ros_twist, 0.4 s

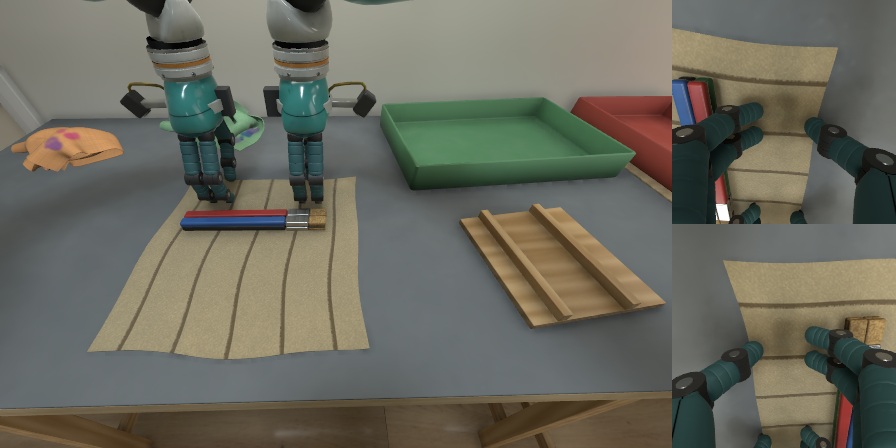R 521 36 19, -2 0 -100, -100 -1 2, 35, tips 0 -26 146, 12 26 147, -12 25 146. L 524 165 18, -2 -1 -100, 100 1 -2, 34, tips 0 26 145, 12 -25 147, -12 -25 147. Base. Head 0 45. Camera 189 0 265, 71 0 -71, 0 -100 0

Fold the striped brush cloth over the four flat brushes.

right_twist: {linear: {x: -0.001, y: 0.000, z: -0.008}, angular: {x: 0.00, y: 0.00, z: 0.00}}
right_gripper: {position: 0.035}
right_thumb: {thumb_x: 0.000, thumb_y: 0.000, thumb_z: 0.000}
right_index: {index_x: 0.000, index_y: 0.000, index_z: 0.000}
right_middle: {middle_x: 0.000, middle_y: 0.000, middle_z: 0.000}
left_twist: {linear: {x: 0.000, y: 0.000, z: -0.005}, angular: {x: 0.00, y: 0.00, z: 0.00}}
left_gripper: {position: 0.035}
left_thumb: {thumb_x: 0.000, thumb_y: 0.000, thumb_z: 0.000}
left_index: {index_x: 0.000, index_y: 0.000, index_z: 0.000}
left_middle: {middle_x: 0.000, middle_y: 0.000, middle_z: 0.000}
cmd_vel: {linear: {x: 0.000, y: 0.000}, angular: {z: 0.000}}
head: {pan: 0.00, tilt: 0.00}
